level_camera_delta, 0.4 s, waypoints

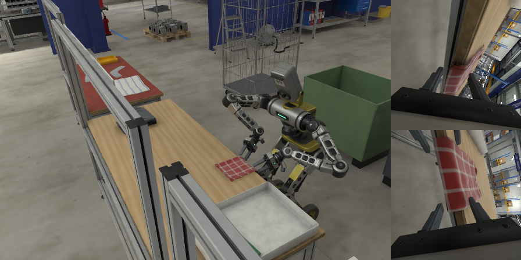R 239 1177 1614, -57 45 -68, -43 -88 -22, 60. L 305 1177 1487, -89 45 -8, -43 -88 -22, 60. Base. Camera 1977, -3 51 86, 100 6 0

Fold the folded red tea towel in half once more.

R501500500500500500500 L500499501500500500500 B496500500
